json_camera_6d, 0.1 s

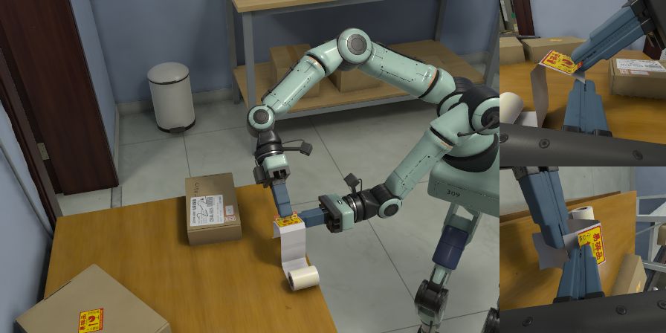R 80 103 1136, 24 94 -25, 12 -29 -95, 0. L 109 127 1161, -96 20 -20, -26 -41 87, 0. Camera 875, -6 -80 -60
{"right": {"position": [0.080, 0.103, 1.136], "rotation": [0.962, -0.201, 0.187, 0.124, -0.287, -0.950], "gripper": 0.000}, "left": {"position": [0.109, 0.127, 1.161], "rotation": [-0.091, -0.889, -0.449, -0.264, -0.413, 0.871], "gripper": 0.000}}

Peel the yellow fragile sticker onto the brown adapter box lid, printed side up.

{"right": {"position": [0.082, 0.103, 1.125], "rotation": [0.962, -0.202, 0.183, 0.117, -0.301, -0.946], "gripper": 0.000}, "left": {"position": [0.108, 0.128, 1.167], "rotation": [-0.101, -0.887, -0.450, -0.254, -0.414, 0.874], "gripper": 0.000}}
